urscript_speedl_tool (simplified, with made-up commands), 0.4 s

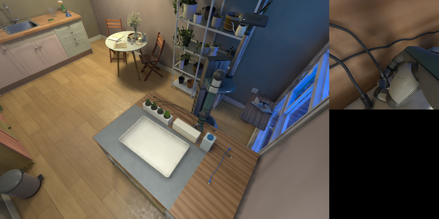R 325 1307 795, -68 73 -2, 67 61 -42, 3, tips 18 34 106, 18 57 108, 6 45 62. Base. Camera 2159, 1 77 63, 100 -2 0

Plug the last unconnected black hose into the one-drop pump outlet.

speedl(in_tool([-0.008, 0.000, 0.004, 0.00, 0.00, 0.00]), a=5)
rq_move(255)
set_thumb([0.000, 0.000, 0.000])
set_index([0.000, 0.000, 0.000])
set_middle([0.000, 0.000, 0.000])
set_base([0.000, 0.000, 0.000])
